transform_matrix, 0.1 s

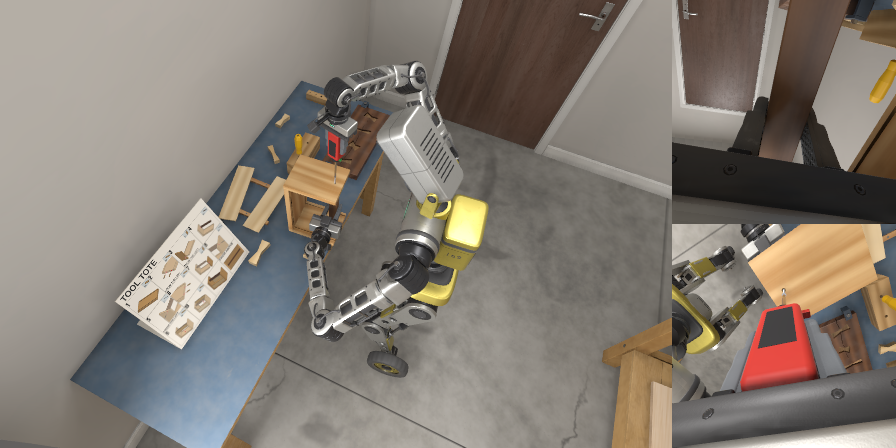R 372 -61 488, 0 0 -100, 95 -32 0, 42. L 371 -70 149, 0 -100 0, 100 0 0, 32. Base. Camera 97 781 1473, 16 -50 -85, -94 -34 3
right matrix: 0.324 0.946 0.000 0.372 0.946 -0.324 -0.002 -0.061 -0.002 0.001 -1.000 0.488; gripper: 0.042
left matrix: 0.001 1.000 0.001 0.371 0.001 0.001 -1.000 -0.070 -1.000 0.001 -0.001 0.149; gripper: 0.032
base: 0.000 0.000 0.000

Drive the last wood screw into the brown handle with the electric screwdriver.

right matrix: 0.324 0.946 0.000 0.371 0.946 -0.324 -0.003 -0.062 -0.003 0.001 -1.000 0.482; gripper: 0.032
left matrix: 0.002 1.000 -0.001 0.370 0.001 -0.001 -1.000 -0.070 -1.000 0.002 -0.001 0.149; gripper: 0.022
